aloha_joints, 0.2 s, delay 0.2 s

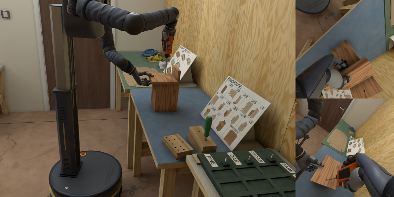R joints 79 32 -78 94 103 -65 -40, 508 -23 423, 3 2 -100, -10 99 1, 33, tips -4 21 121, 23 65 124, 6 72 125, -13 77 122, -28 88 110. L joints 8 7 -66 97 -41 -85 -99, 440 26 207, 97 25 -1, 1 1 100, 12, tips 16 -32 124, 26 -58 125, 6 -59 126, -10 -43 56, -22 -42 51. Torso joints 937. Base. Camera 468 -1525 723, -3 92 -39, 100 5 6
[0.147, 0.119, -1.145, 1.688, -0.720, -1.479, -1.723, 0.12, 0.016, -0.032, 0.124, 0.026, -0.058, 0.125, 0.006, -0.059, 0.126, -0.010, -0.043, 0.056, -0.022, -0.042, 0.051, 1.381, 0.565, -1.367, 1.635, 1.798, -1.135, -0.704, 0.34, -0.004, 0.021, 0.121, 0.023, 0.065, 0.124, 0.006, 0.072, 0.125, -0.013, 0.077, 0.122, -0.028, 0.088, 0.110, 0.937, 0.000, 0.000, 0.000]

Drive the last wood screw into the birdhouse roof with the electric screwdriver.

[0.148, 0.118, -1.145, 1.687, -0.722, -1.484, -1.727, 0.00, 0.018, -0.064, 0.110, 0.019, -0.036, 0.115, 0.005, -0.047, 0.120, -0.010, -0.044, 0.055, -0.022, -0.042, 0.051, 1.372, 0.566, -1.401, 1.641, 1.790, -1.096, -0.711, 0.19, 0.006, 0.056, 0.112, 0.021, 0.052, 0.120, 0.005, 0.061, 0.121, -0.012, 0.071, 0.120, -0.028, 0.089, 0.110, 0.937, 0.000, 0.000, 0.000]
